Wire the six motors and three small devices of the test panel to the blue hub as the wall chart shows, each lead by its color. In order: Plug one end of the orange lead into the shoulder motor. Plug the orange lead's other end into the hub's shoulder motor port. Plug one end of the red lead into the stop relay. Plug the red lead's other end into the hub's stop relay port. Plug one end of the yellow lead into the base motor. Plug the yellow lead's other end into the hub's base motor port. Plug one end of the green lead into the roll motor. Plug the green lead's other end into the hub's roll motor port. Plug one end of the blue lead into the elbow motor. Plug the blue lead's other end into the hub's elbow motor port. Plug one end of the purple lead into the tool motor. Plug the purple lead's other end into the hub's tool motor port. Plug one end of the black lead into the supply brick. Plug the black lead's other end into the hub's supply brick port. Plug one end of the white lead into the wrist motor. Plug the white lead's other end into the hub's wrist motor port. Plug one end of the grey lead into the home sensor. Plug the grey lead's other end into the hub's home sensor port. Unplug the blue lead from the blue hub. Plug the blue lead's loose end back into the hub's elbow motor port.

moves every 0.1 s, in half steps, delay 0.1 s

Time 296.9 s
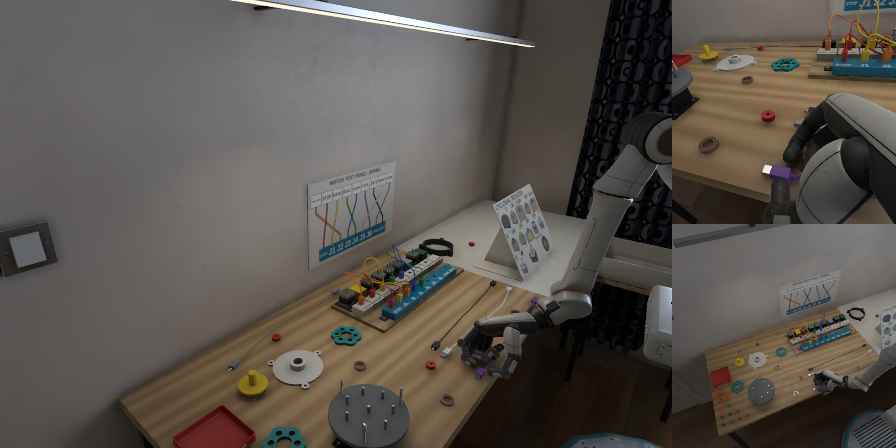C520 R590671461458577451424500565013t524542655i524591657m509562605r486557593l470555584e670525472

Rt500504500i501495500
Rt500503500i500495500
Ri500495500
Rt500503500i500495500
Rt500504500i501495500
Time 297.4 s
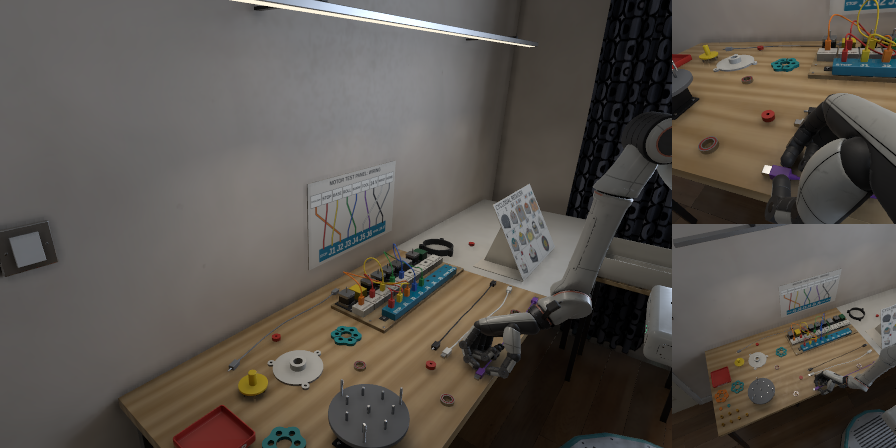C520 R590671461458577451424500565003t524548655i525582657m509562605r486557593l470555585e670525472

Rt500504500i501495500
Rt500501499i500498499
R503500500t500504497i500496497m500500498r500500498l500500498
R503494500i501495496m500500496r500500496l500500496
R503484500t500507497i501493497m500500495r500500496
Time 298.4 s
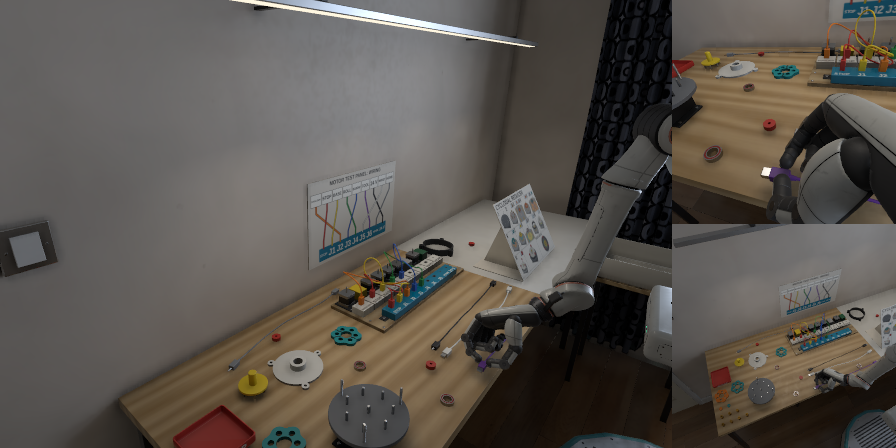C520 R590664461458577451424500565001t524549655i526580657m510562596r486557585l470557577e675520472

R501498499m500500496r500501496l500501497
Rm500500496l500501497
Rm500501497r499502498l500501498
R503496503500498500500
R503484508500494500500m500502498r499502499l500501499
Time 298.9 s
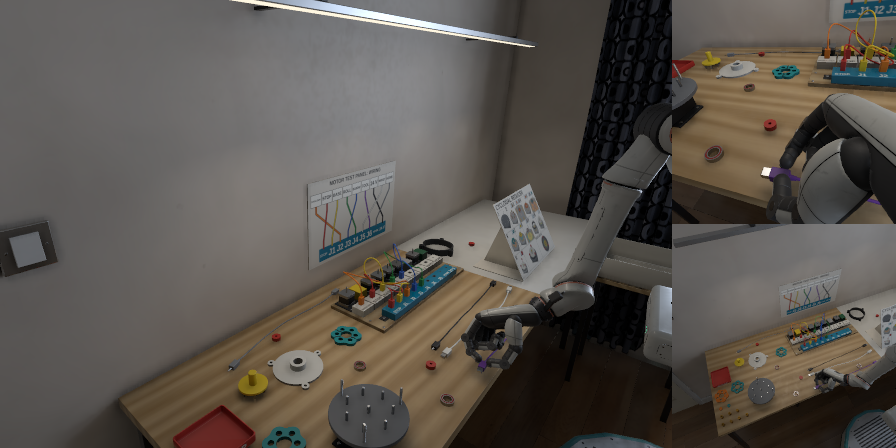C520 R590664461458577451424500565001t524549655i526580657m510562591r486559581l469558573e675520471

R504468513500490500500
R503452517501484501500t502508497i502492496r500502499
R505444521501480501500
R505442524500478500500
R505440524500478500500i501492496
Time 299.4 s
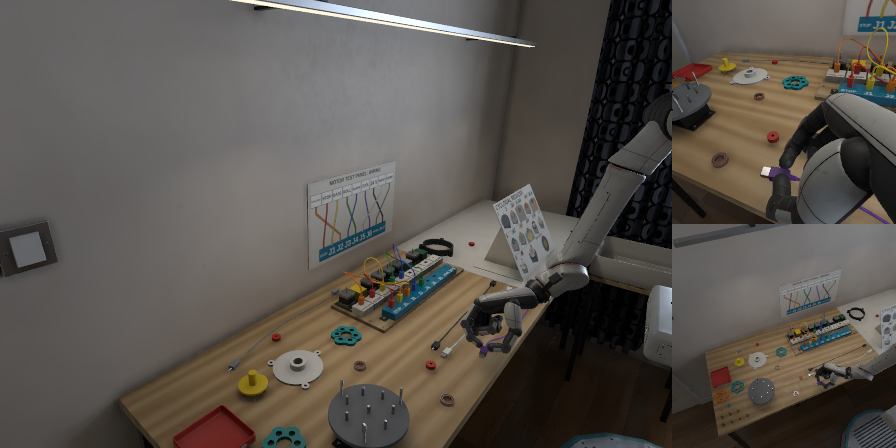C520 R591656464463577448417499556002t525549655i526580657m510564589r486561580l469559572e683515476

R505442524503480500500t501510496i501491495
R506442523503480500500t501511495i501490494
R506442523500480500500t502513494i502488494
R506442523500480500500t502514493i503487493
R505442524501478501500t502515492i503486492
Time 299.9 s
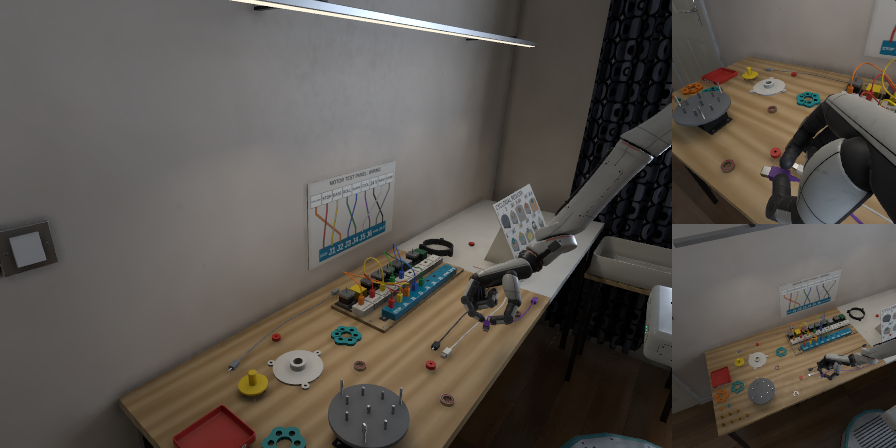C520 R592639470475578443408498538002t525549655i526580657m510564589r486561580l469559572e695508480

R505436524503476500500
R506430534501474499500t502515493
R508422544501470499500
R511414561503464500500
R515406573503458500500
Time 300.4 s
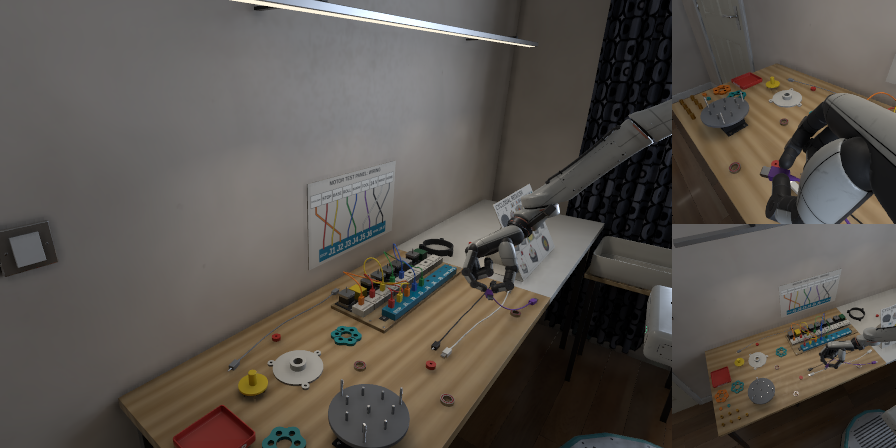C520 R595621479489580441401497515002t525549655i526580657m510564589r486561580l469559572e703505482

R518404579501456499500
R518408579503458497500
R517410575501458499500
R515410573501458499500
R514414569501460499500
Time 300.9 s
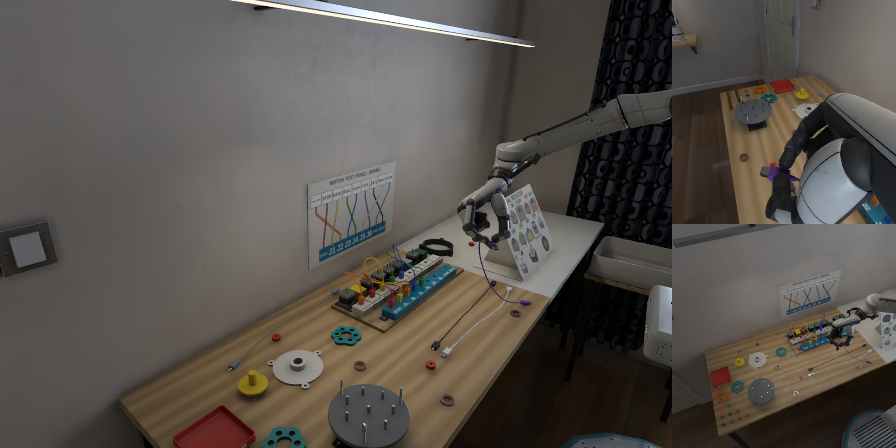C520 R600596500511582444403497477002t525549655i526580657m510564589r486561580l469559572e702507490

R515418565501462499500
R515422562500464497500
R515436565500468497500
R518476579497476497500
R521516596496484496500
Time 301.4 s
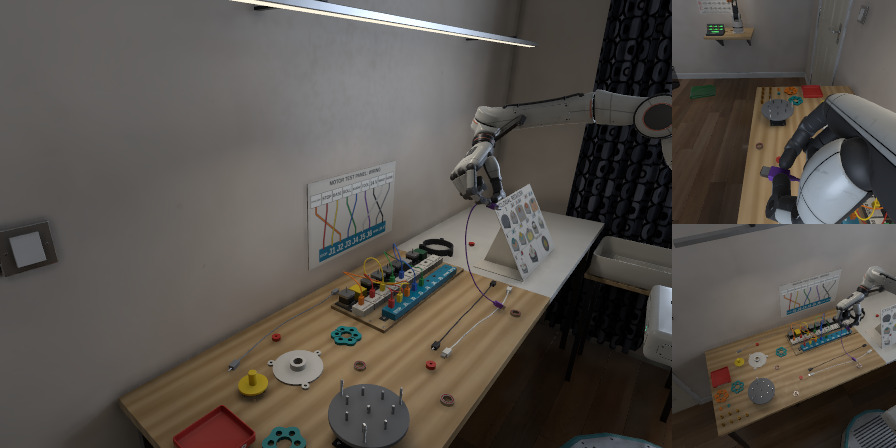C520 R604576519528584453414499449002t525549655i526580657m510564589r486561580l469559572e693516502

R523548603
R523562603
R524568604
R523562592500498503500
R513538552
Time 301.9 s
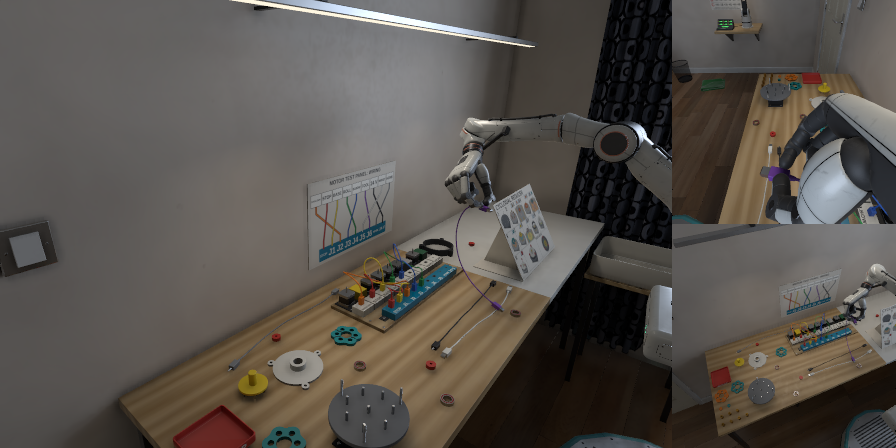C520 R610590547531582453416500445002t525549655i526580657m510564589r486561580l469559572e685535521

R504512515
hold
Rt502511495i502490495r500500499
Rt501508496i500493496
Ri500493496
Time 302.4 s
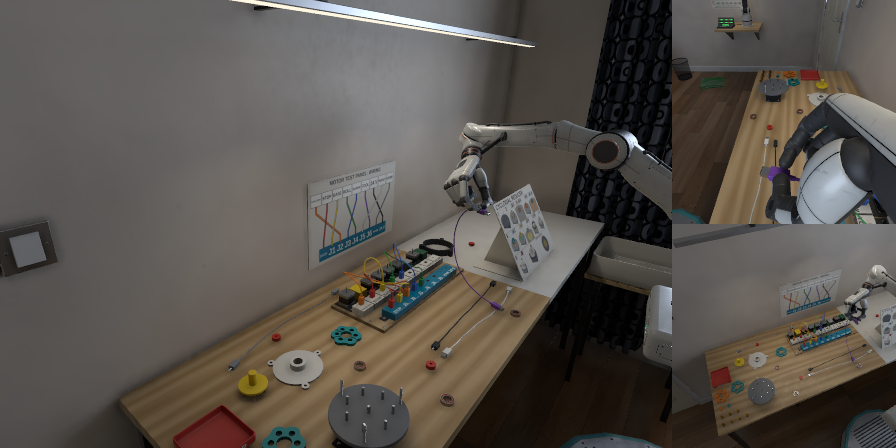C520 R611593551531583453417499444002t525549655i527580657m510564589r486561579l469559572e684541525

hold
R501500496
hold
hold
hold
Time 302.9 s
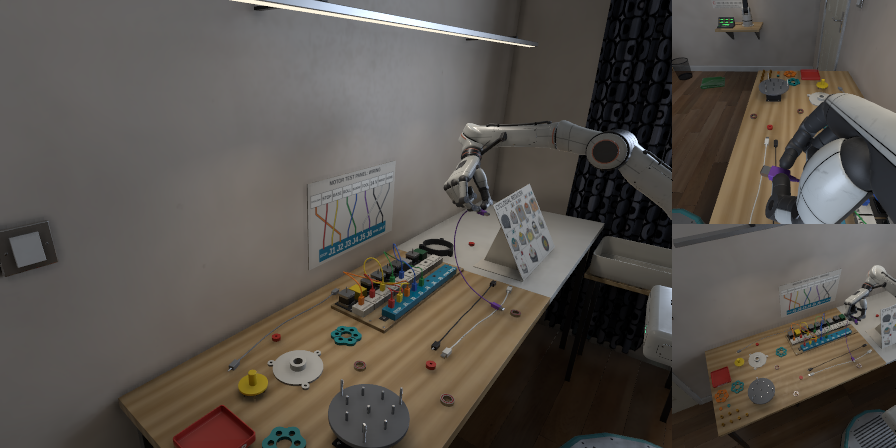C520 R611594551531583453417499444002t525549655i526580657m510564589r486561579l469559572e684541525

hold
R499516518504500513500
R493534535509500528500
R489538534510500535500
R482532521513502535500t501510496i501491496
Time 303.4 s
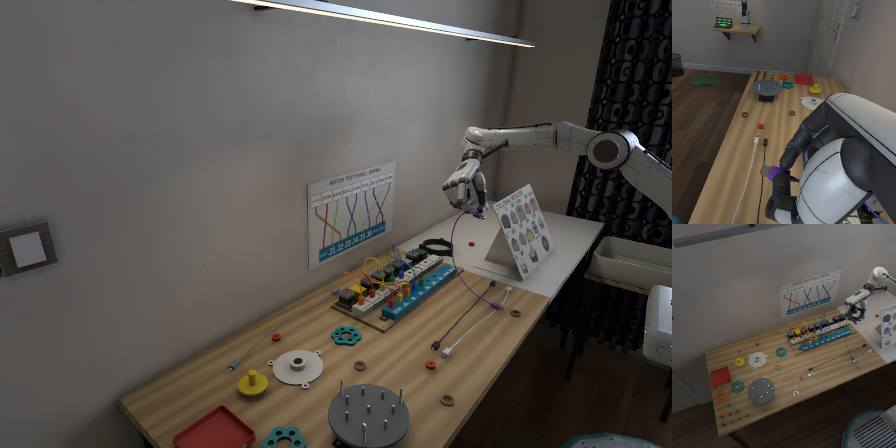C520 R609599556520588456418491444002t525549655i526580657m510564589r486561579l469559572e685541526

R479528513516504535500t501511495i502490495
R480528512520504536500t501513494i502489494
R480528514523504536500t502514493i503487493
R480528514525506535500t502516492i503486492
R479528513526506534500
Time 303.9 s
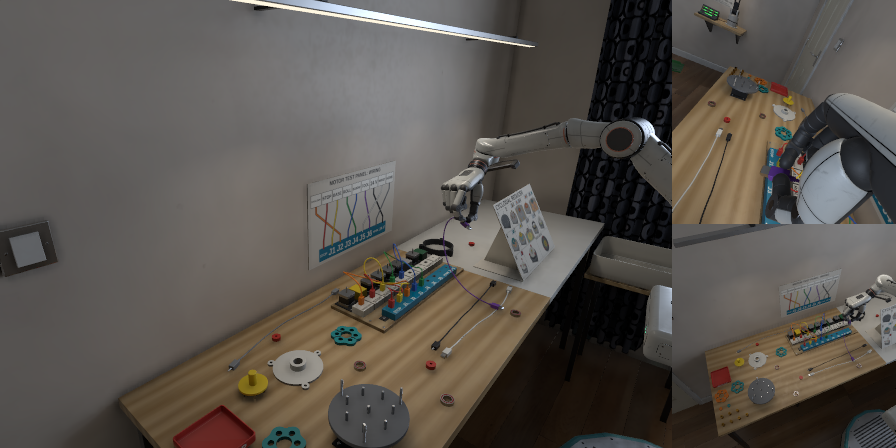C520 R601607561489595471422473443002t525549655i527580657m510564589r486561579l469559572e691533523

R480528512529506531500
R480528512532506528500
R480528512534504528500
R479528510534504525500
R480528509534504522500
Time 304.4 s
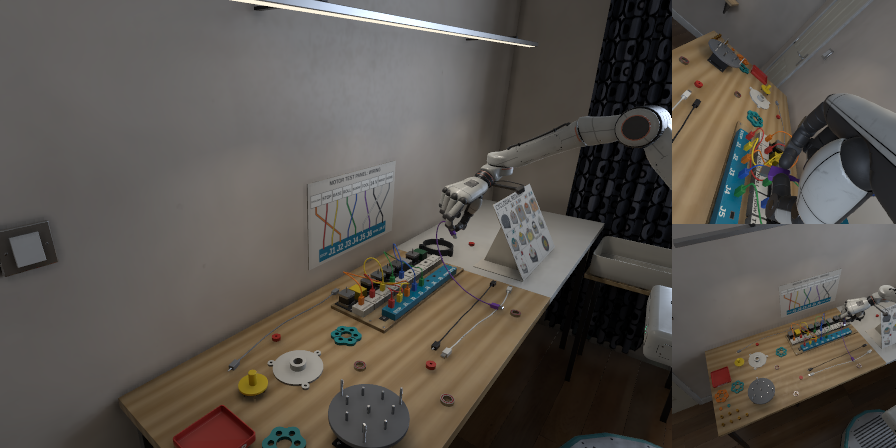C520 R594616566462593497427469439002t525549655i526580657m510564589r486561579l469559572e696524518

R482526510537504519500
R482526510538502518500
R482524507537502516500
R482526507536500515500
R482526507537500514500
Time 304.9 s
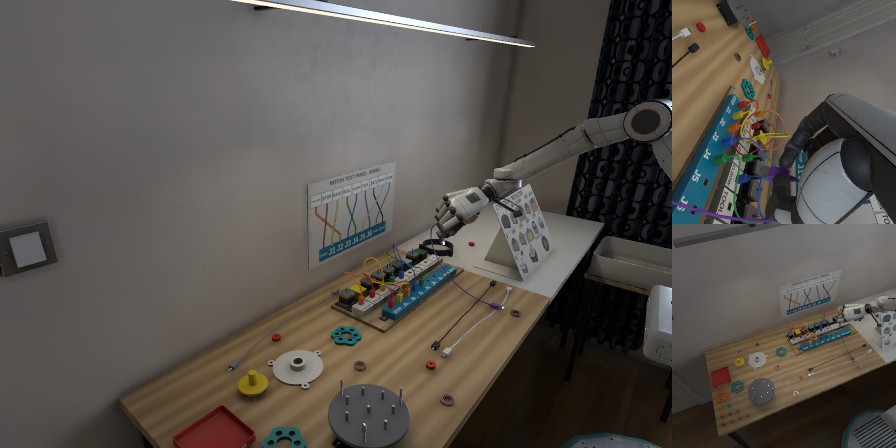C520 R588622570449583524430477432002t525549655i526580657m510564589r486561579l469559572e697520513

R480528509536500512500
R473534513534498508500
R465544522533496507500
R448560533520498505500
R437572542509500503500
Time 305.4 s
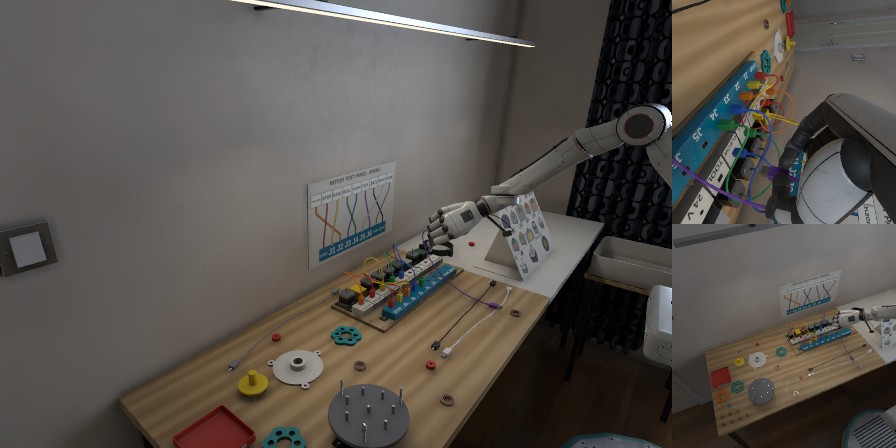C520 R579632577441565548433494426002t525549655i526580657m510564589r486561579l469559572e692523513

R444572535
R459564519
R476546507
R487530502
R494514500
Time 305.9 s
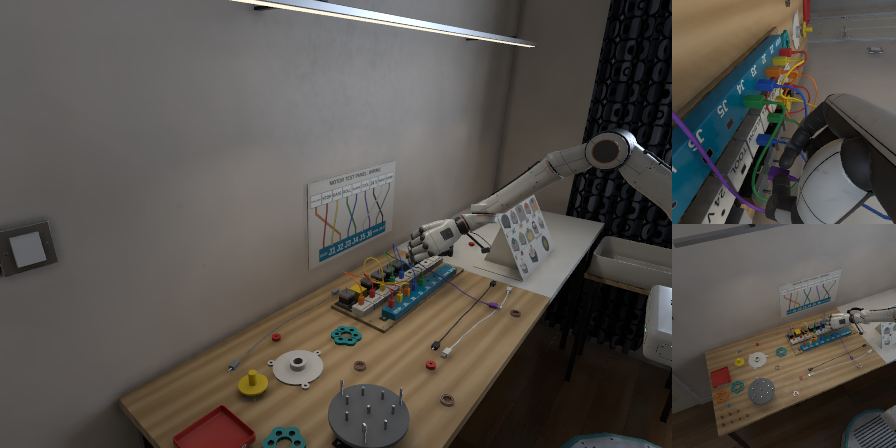C520 R567649583441564549433495426002t525549655i526580657m510564589r486561579l469559572e681540521

Rt502514493i502488493
Rt501510496i501492496
R501498499501500501500t501508496i500493496
hold
hold
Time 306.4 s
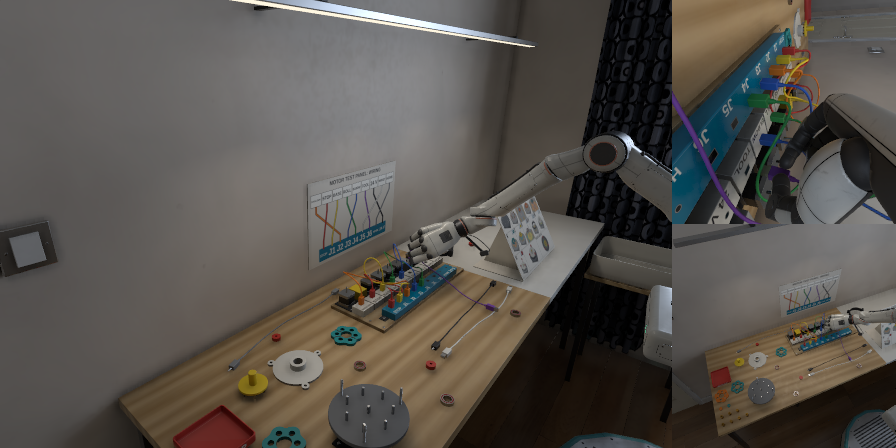C520 R566650584441563550433495426002t525549656i526580657m510564589r486561579l469559572e680541522

hold
R503506500509498503500
R504516499518494504500
R503524497518494504500t501509496
R501520499514496503500t500508496
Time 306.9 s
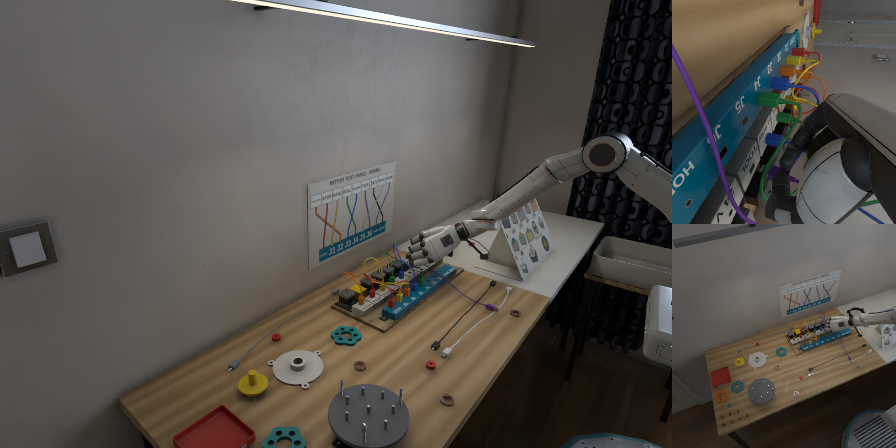C520 R566653584438558553435500424002t525549655i526580657m510564589r486561579l469559572e680542522

R501516499
R503510497
R503508497t500509496i502491496
R501506499t500511495i502490495
R501504499t500512495i502489494
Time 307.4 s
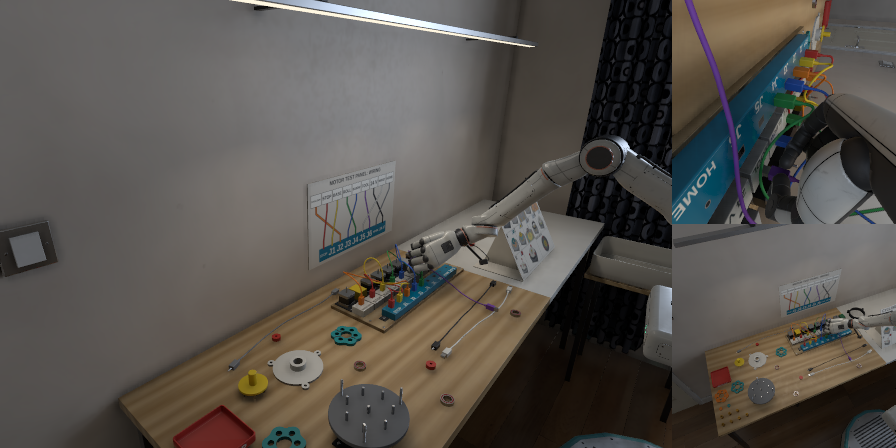C520 R566656584437555555436503423002t525549655i526580658m510564589r486561579l469559572e679544523

Rt501514494i503487493
Rt501515493i503486492
Rt501516493i503485492
R503504500
hold
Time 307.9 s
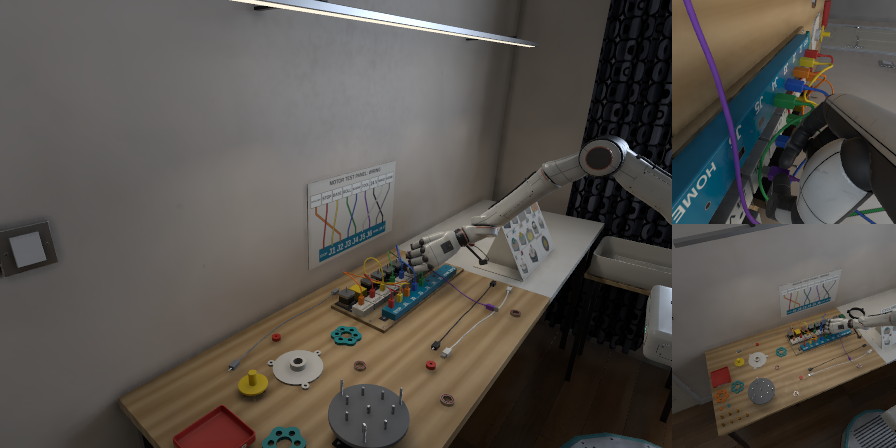C520 R566656584437555555436502423001t525550656i527580658m510564589r486561579l469559572e678545523

hold
R506504500
R506506500
hold
R504506501
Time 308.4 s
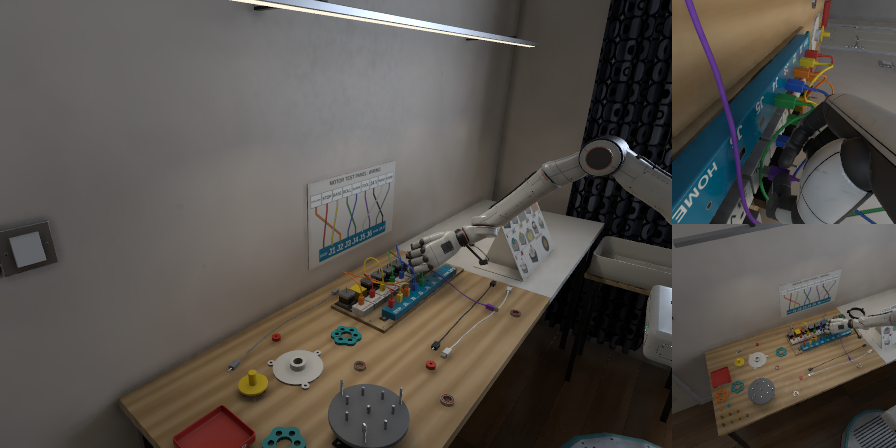C520 R566656584437555554436502423001t525550656i527580658m510564589r486561579l469559572e678545523

R504508501
hold
R504508499
R504510499
hold
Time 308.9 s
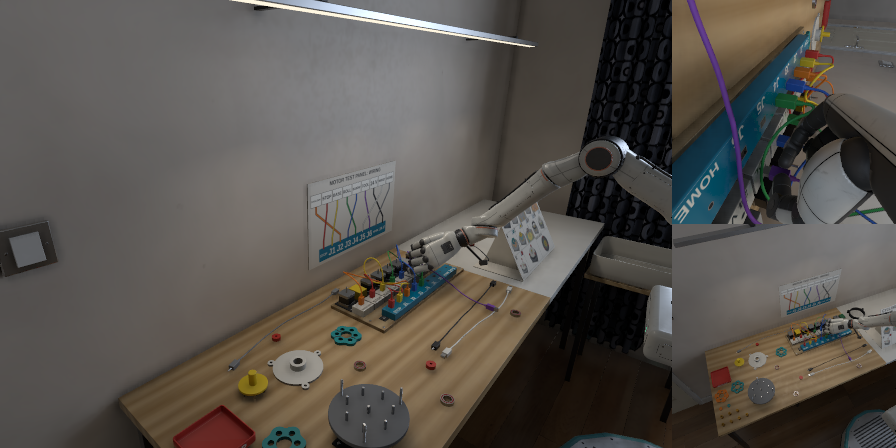C520 R566656584437555554436502423001t524550656i527580658m510564589r486561579l469559572e678545523

R503510500
hold
R506512500
R506510500
hold
